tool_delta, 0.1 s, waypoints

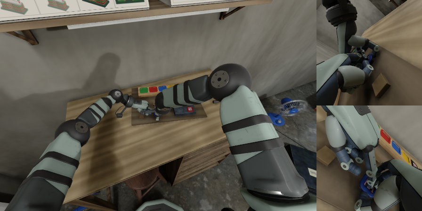R -6 585 452, -9 99 -4, 4 4 100, 18, tips 14 18 90, 14 60 90, 5 37 60, -8 34 53. L -62 585 459, 31 95 3, -95 31 -4, 0, tips 27 -65 79, 25 -97 100, 5 -34 54, -8 -32 49. Base. Head -8 48. Camera 589, 0 74 67, 100 0 0

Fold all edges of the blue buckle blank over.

R500498499498500500483t501508499i501494500m500500497r500500498 L501503509496502500500t500500500i498519506m500500501r500500500 B500500500 E498499
